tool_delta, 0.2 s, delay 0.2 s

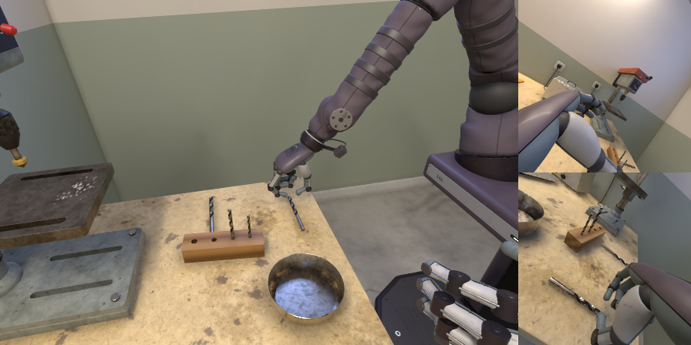R 66 494 625, 0 100 -1, -98 0 -19, 10, tips 16 23 122, 16 61 123, 6 35 79, -9 32 70, -22 32 62. L 198 232 183, -47 20 86, 87 25 42, 114, tips 15 24 137, 21 -109 141, 4 -109 141, -13 -110 136, -28 -111 118. Camera 519, -2 55 84, 100 4 0

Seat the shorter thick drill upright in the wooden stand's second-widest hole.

R500500522500499500502t500499501i500501501m500500501r500500500l500500501 L500500500500500500500
